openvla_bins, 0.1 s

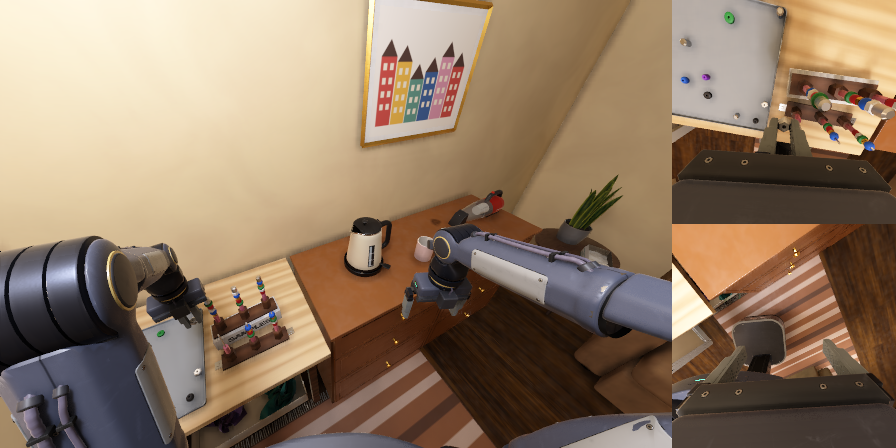R 232 216 556, 1 80 60, 100 -3 4, 110. L -385 260 604, 0 80 60, 83 -34 45, 17. Base. Camera 1567, 0 -80 -60

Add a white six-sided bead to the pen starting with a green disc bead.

128 128 128 128 128 128 255 147 126 128 127 132 130 0 128 128 128
